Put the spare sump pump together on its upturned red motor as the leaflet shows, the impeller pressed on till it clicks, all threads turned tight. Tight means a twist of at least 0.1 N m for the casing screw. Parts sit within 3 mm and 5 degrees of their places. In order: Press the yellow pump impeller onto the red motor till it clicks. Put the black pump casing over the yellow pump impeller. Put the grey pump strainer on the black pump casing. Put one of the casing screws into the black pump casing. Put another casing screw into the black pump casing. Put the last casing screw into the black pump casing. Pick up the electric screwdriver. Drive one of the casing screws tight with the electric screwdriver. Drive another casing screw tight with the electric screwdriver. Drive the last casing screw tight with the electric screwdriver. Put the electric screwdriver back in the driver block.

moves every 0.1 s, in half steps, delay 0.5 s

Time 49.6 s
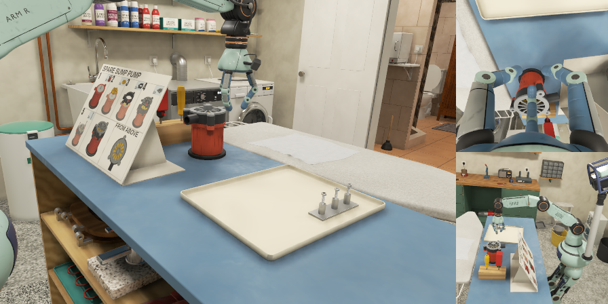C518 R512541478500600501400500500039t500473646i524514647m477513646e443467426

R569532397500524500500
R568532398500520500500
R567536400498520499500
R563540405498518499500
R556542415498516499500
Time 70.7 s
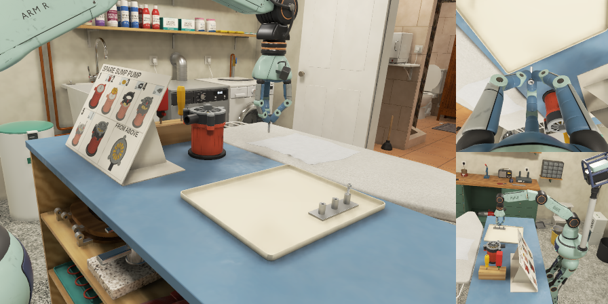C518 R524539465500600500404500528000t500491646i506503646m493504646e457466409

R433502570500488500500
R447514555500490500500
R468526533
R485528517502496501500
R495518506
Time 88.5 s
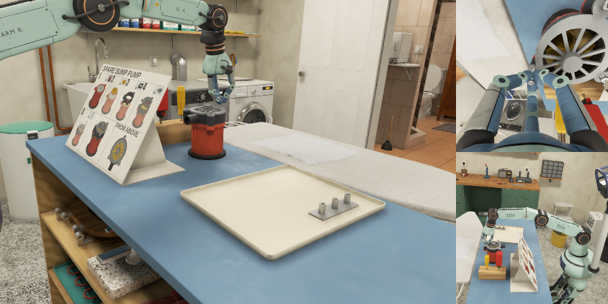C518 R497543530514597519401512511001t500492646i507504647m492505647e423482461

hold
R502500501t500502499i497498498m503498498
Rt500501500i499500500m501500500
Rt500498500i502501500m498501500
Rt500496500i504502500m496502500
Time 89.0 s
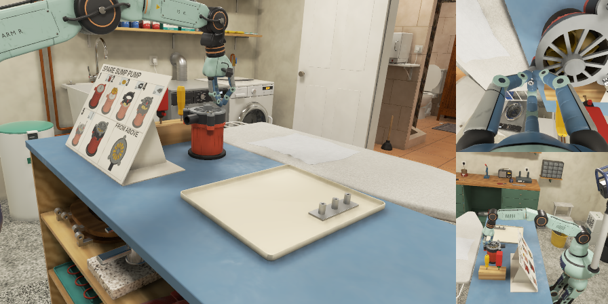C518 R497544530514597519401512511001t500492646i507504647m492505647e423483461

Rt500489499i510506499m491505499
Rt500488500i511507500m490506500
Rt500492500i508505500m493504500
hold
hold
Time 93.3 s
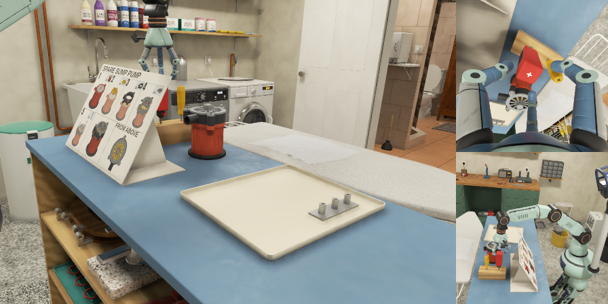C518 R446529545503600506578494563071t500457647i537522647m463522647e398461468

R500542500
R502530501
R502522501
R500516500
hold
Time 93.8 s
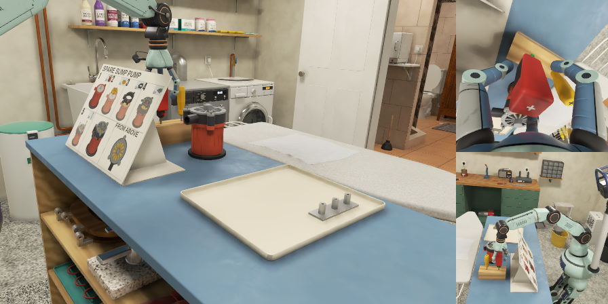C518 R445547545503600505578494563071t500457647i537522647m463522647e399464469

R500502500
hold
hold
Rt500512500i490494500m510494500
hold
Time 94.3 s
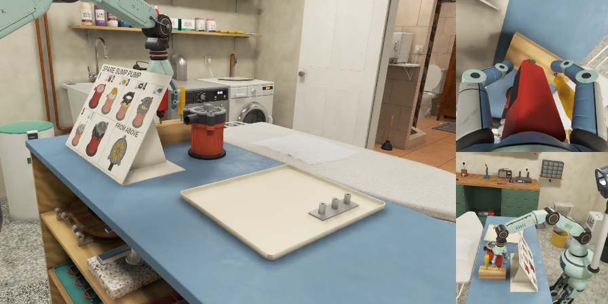C518 R446551545503600506578494563071t500457647i537522647m463522647e399466470

Rt500512500i489494500m510494500
Rt500501499i498499499m502499499
Rt500511496i487492495m513492495
Rt500524489i471483484m529483484
Rt500536481i458476470m541476471
Rt500536480i458477469m542477469
R500498500
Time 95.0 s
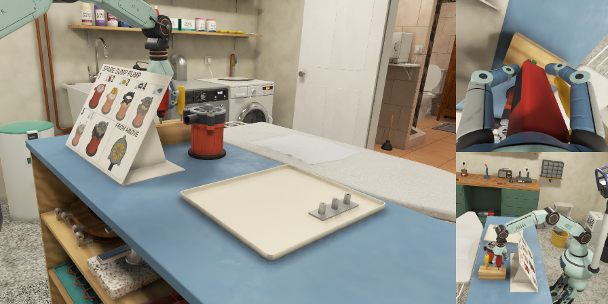C518 R446551545503600506578494563048t500469647i528516647m472517647e399466470

Rt500534481
Rm541478470
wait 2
R500490500
R500482500
R500472500
R500462500
R500448500
R500440500
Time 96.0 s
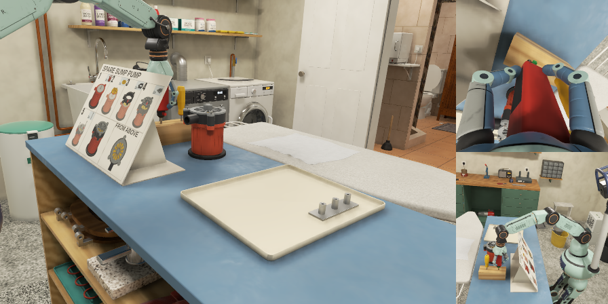C518 R445551545503600505578494563041t500472645i525514645m474514645e399466470

R501436498
R502436497
R519438491501502498500i459478469m542479469
R536440484502506497500
R554436478504510495500
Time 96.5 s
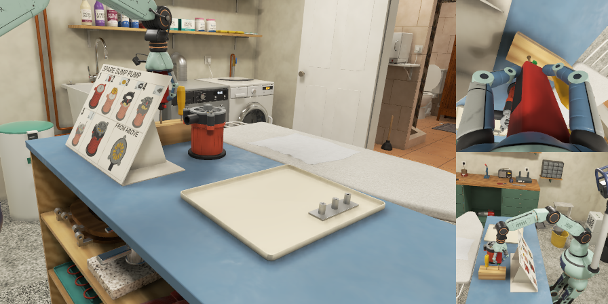C518 R446541545503600506578494563041t500472645i525514645m474514645e398463469

R566430471505512494500
R575428466508516493500
R582432463509518492500
R587440462509516492500
R593450462509516492500
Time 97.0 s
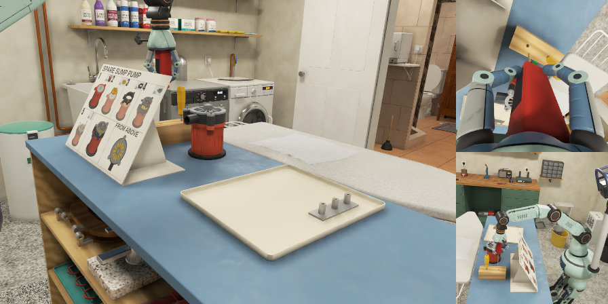C518 R451524543505600507579492560041t500473645i525514645m474515645e400461466

R590468462510516490500i458479469
R583488464510512490500
R566506471508510493500
R550526480505508496500
R527532490501504498500
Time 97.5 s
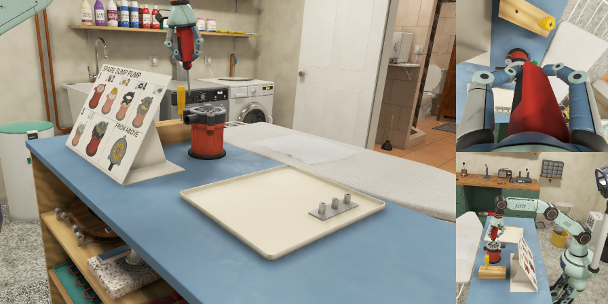C518 R476505532514598514587481545041t500473645i525514645m474515645e410466462

R511526496499502502500
R501514498
R500504500
R497500500
hold
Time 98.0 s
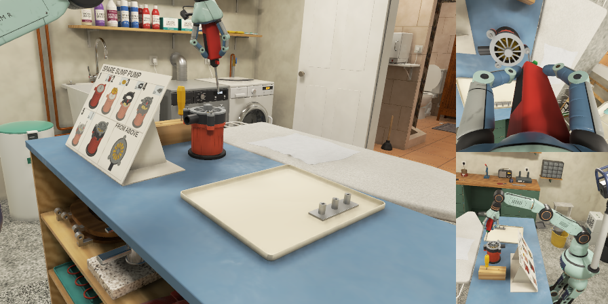C518 R493508526520596518589474537041t500473645i525514645m474515645e417469458

hold
hold
R500502500
R499508502
R499514502i458479469m543479469
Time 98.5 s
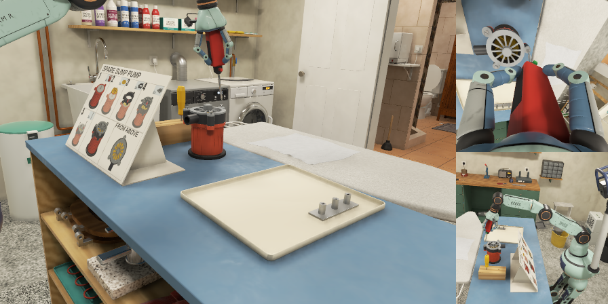C518 R493511526520597517590475536041t500473645i525514645m474515645e417470458

R497514500500502500500
R498514499
R498512499
R500510500
R500512500
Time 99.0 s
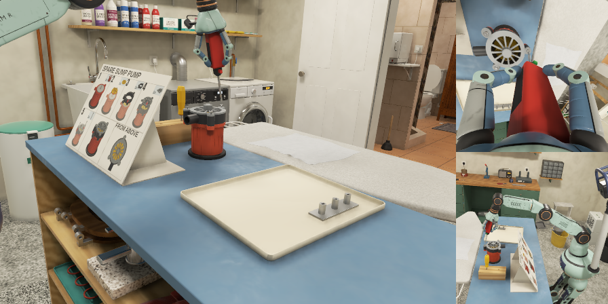C518 R493513526520597517590475536041t500473645i525514645m474515645e417469458

R500512500
R502512501499502502500
R500512503t500532482i457479469
hold
hold
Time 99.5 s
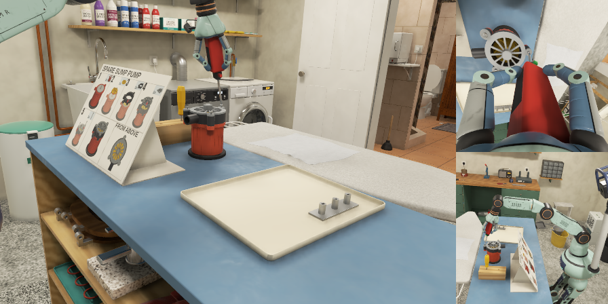C518 R493515526520596518590475535041t500473645i525515645m475515645e416467457

hold
hold
R502512501499502502500
hold
R502510501
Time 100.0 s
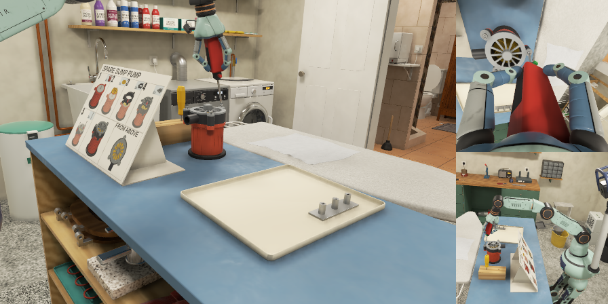C518 R492516526521596517590474535041t500474645i525515645m475515645e416467457

Rt500531483i457480469m543479469
R502510501
R502512501
R502512501499502502500
hold
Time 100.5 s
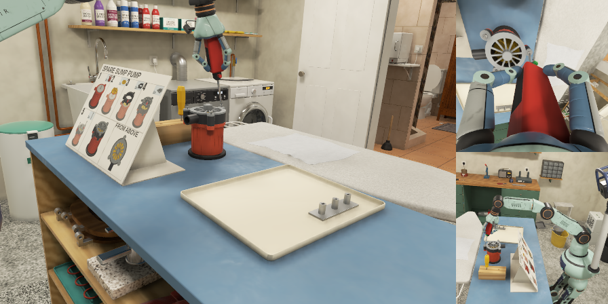C518 R492516526521596517591474534041t500474645i525515645m475515645e416467457

hold
hold
R502510501
R502510501499502502500
hold
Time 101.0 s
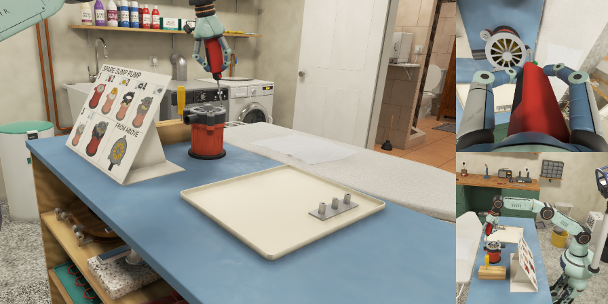C518 R492516526521596517591474533041t500474645i525515645m475515645e416467458

R502512501
hold
hold
hold
R502510501499502502500
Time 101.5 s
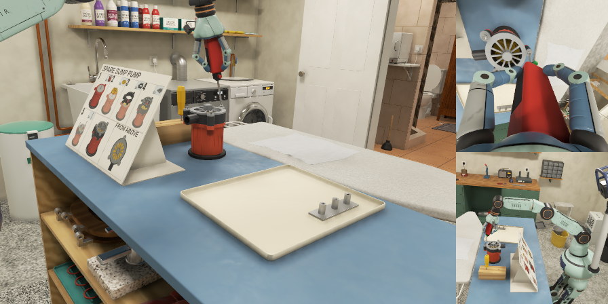C518 R492516526521596516591474533041t500474645i525515645m475515645e415467458

hold
R502512501
hold
hold
R504510501500502503500t500530484i456480468m544479468
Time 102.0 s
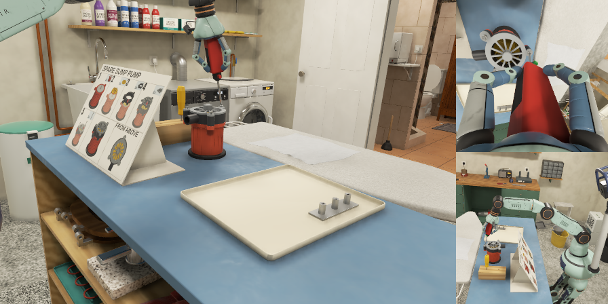C518 R492516526521596516591474532041t500474645i525515645m475515645e415467458

hold
R502512501
hold
R502512501499502502500
Ri457481469
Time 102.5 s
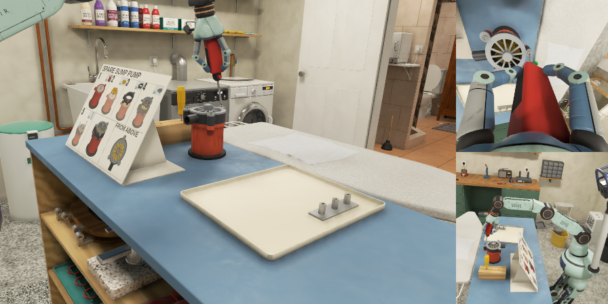C518 R492516526521596516592475531041t500474645i525515645m475515645e415467458

hold
hold
Ri456480468
hold
R502512501499502502500
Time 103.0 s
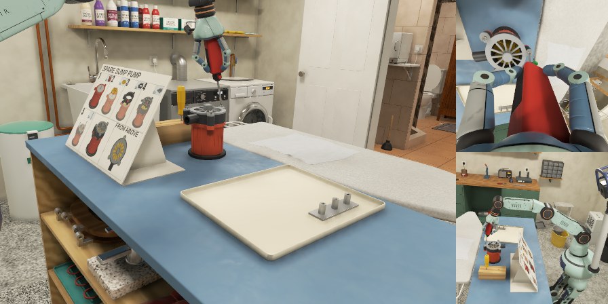C518 R492516526521596516592475530041t500474645i525515645m475515645e415467458

hold
hold
hold
hold
R502510501499502502500t500529485i456481469
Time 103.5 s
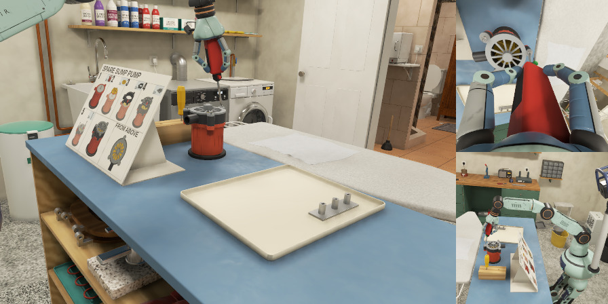C518 R492517526522596516592475530041t500474645i525515645m475515645e415467458

R502512501
hold
hold
Ri453484468m541476468
R502500501500500500500
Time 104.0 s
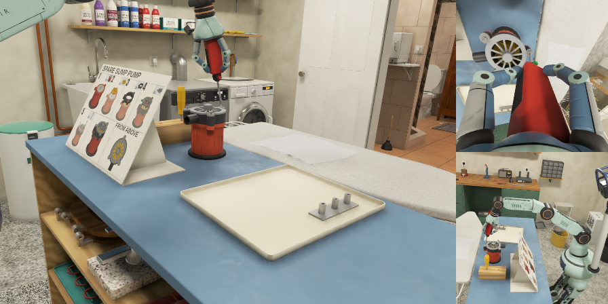C518 R492517526522596516592475529041t500474645i526514645m475516645e415467458

Ri451487468m539473468
hold
hold
Ri451488468m539472468
R503500500503498502500t500527486i451489469m538472469
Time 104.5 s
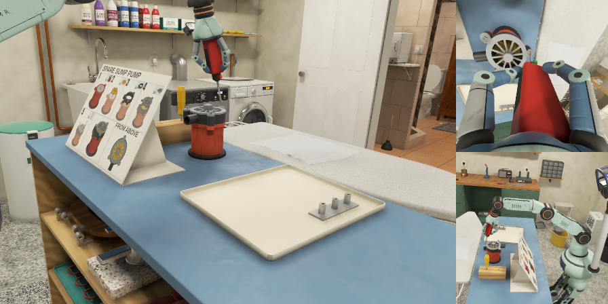C518 R492517526522596514591474532041t500474645i529511645m478519645e415467458

R505500496502484501500
R506500495503474500500
R505498494503476500500i452489469m539474469
R504494495502484501500i453486467m539476472
R501486498502494501500
R499472492500496500500t500526487i456484469m542479472
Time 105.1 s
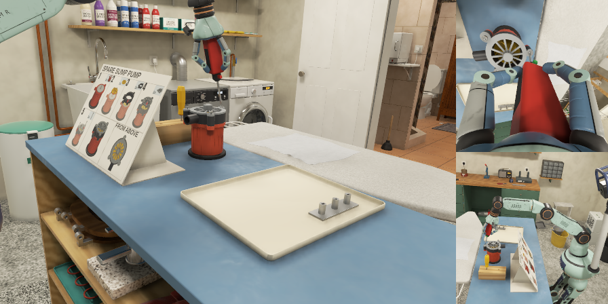C518 R492517526521597515590475535041t500474645i528512645m477517645e416467458

R495456469496488502500
R492452444490478507500t500525488i460483471m543483472
R493472428484468511500
R494484421483464513500t500524488i461482472m544484473
R493494425486468512500
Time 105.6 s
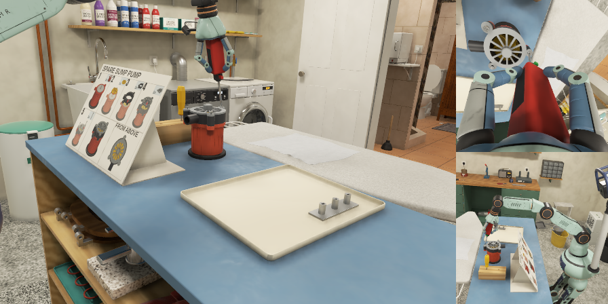C518 R493516526518597519583475549041t500474645i522517645m471513646e416467456

R492504440488476509500m544484473
R493516462492484507500i461481472m544485473
R496520485495492504500t500523489i462481473
R499514494
R500504500
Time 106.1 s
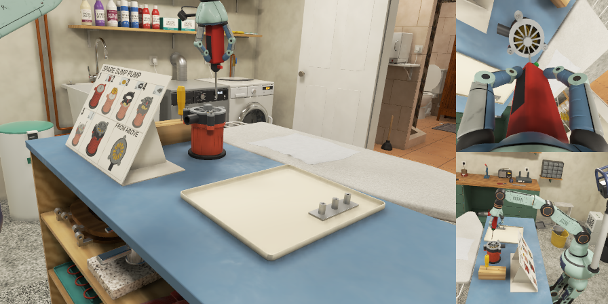C518 R491507509507599512570486571041t500475645i521518645m471513646e418462449

hold
Ri462481473m544486473
hold
hold
R500502497
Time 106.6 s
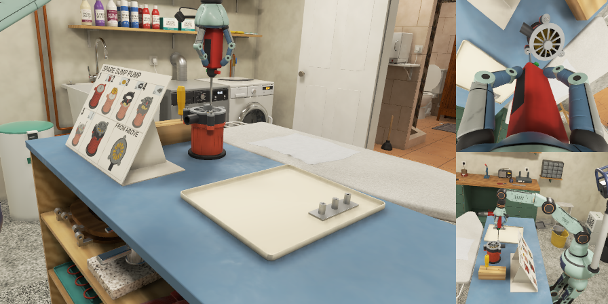C518 R490511502502600507562493578041t500474645i522517645m471514646e418460447

R500508493t500522489i463481474m544486473
R503512490
R502512494m545486472
R501514498500502500500i461481472m546484469
R499512502
